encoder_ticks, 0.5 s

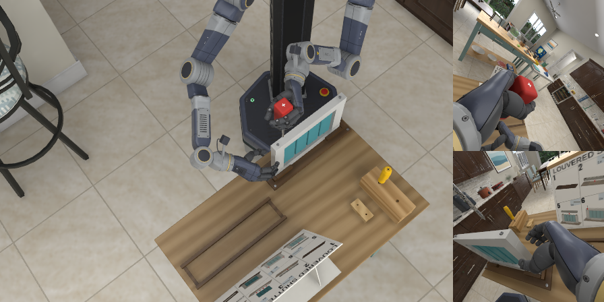R joints 40 55 -61 41 115 -83 -26, 545 -165 184, -48 74 -47, 84 55 0, 48, tips 15 16 124, 21 78 125, 4 78 125, -13 78 122, -28 81 109. L joints -28 41 -23 98 -26 -63 117, 550 -157 466, 54 -83 -13, -84 -55 1, 4, tips 15 -32 122, 22 -55 125, 5 -47 121, -12 -51 120, -27 -66 108. Torso joints 611. Base. Camera 1233 -238 1779, -42 -4 -91, 8 99 -8
2500,2671,1354,2514,3356,1100,1749,48,15,16,124,21,78,125,4,78,125,-13,78,122,-28,81,109,1734,2520,1790,3167,1757,1327,3377,4,15,-32,122,22,-55,125,5,-47,121,-12,-51,120,-27,-66,108,611,0,0,2048

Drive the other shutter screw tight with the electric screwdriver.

2556,2747,1321,2729,3320,1140,1928,48,15,16,124,21,78,125,4,78,125,-13,79,122,-28,81,109,1948,2437,1806,3385,2214,1284,3075,0,15,-49,117,20,-43,120,5,-47,121,-12,-48,119,-27,-65,108,611,0,0,2048
